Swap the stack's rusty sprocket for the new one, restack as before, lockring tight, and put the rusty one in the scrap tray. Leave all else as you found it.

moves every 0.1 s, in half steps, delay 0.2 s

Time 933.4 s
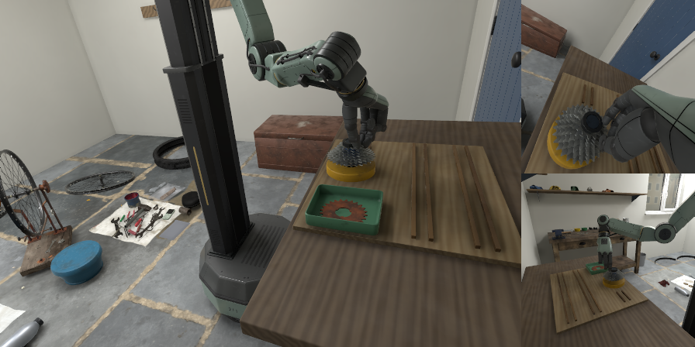C529 R550587431500600500575500566005t521552645i530585650m508567647r487549577e499540486

R493500498500498500500t498495504i500495499m500500501r500500497
Rt497488507i500498501m501503503r500501497
Rt497483507i501501501m501506503r500501497
Rt497483506m501507503r500501497
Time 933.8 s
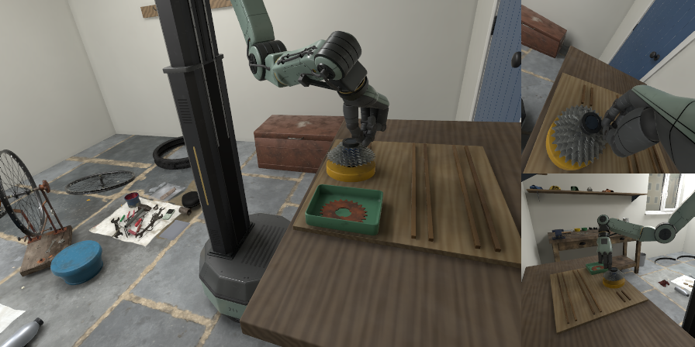C529 R551587431500600500575500566000t523565639i530580648m507562645r487549574e499540486

Rt497489504m500503502r500501498
Rt499498501i500497500m500501501r500501501
Rt500503499i500496499m500499499r500500503
Rt500505499m500497499r500499503
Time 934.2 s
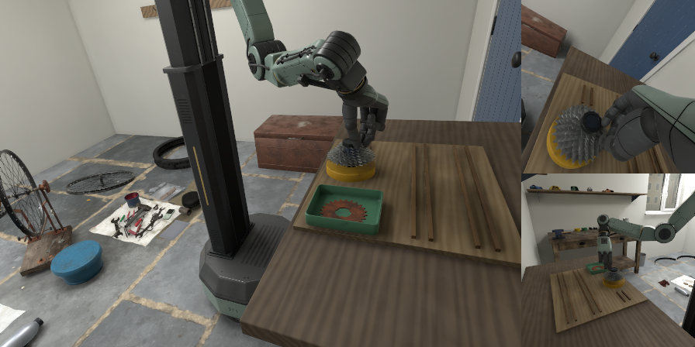C529 R550586431500600500575500566009t520547647i530583650m508568649r487550569e499540486

Rt500501500i500497500m500498500r500499503
Rm500501500
R497504500500514500500t500499500m500500501r500500502
R498504501500536500500
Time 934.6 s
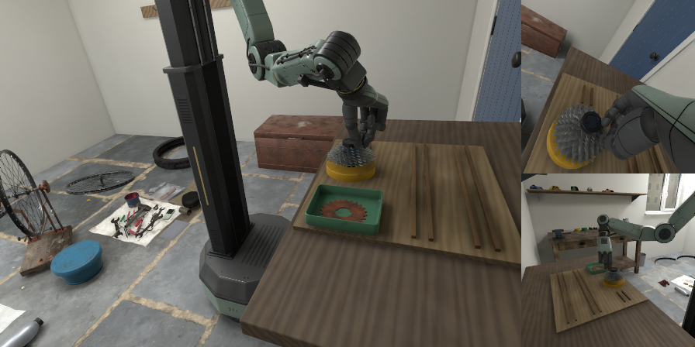C529 R550586431500600500575500566005t520550647i530582650m508565648r487549573e499540486

R497502500498560501500m500499500
R497502500498578501500i500498499m500501499
R498500501500586500500i500498499
R501500502500586500500t499492502i501501500m500505501r500499502
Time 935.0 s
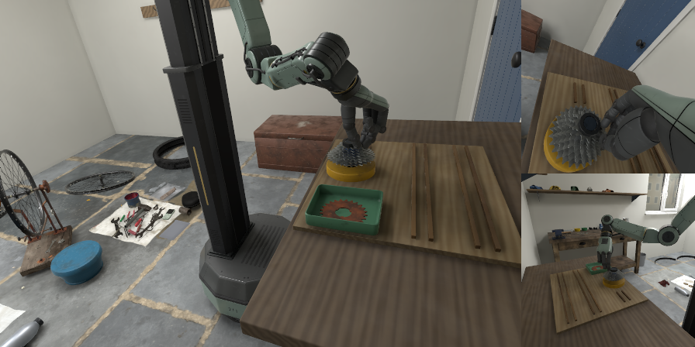C529 R550587431500600500590500544004t520549647i530580650m508566649r487549575e495544492

R501500502497582500500i501499501r500499505
R501500502497578500500i501495501
R500500500499574498500i500491501
R500500500499572498500t501507498i499498499m500497499r500500499
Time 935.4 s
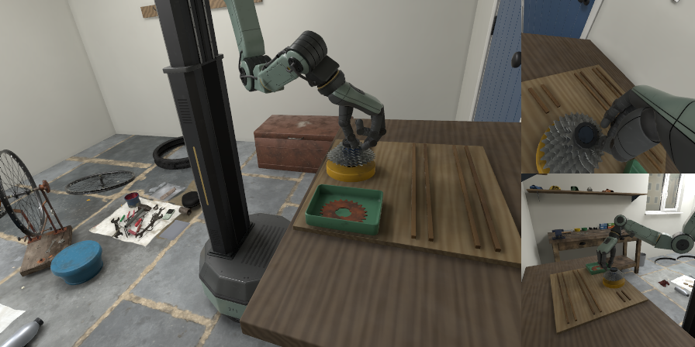C529 R550587431499600501598501482012t519544648i531579650m508570649r487548577e490553509

R501500502498570501500t502500500i500497499m500500501r500500501
R504500502498566501500i500498500m500501501r500500501
R504500502498564501500r500500501
R504502505500564500500t506496502m500501500
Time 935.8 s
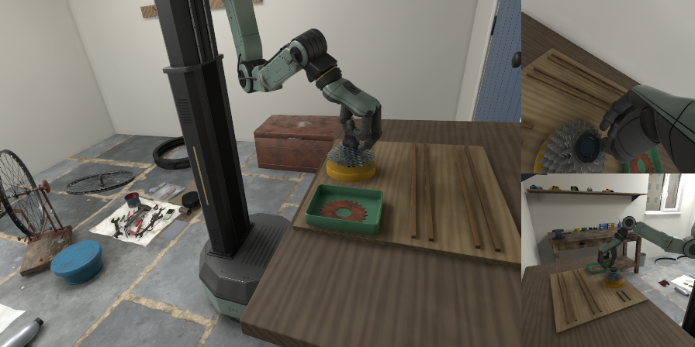C529 R549587431500600501574501432007t517545647i530573649m508569649r487548579e488556520

R505502506500564500500t508495502
R505504506498566501500t510494503
R508504506498566501500t511492503
R508506506500564500500t512490503
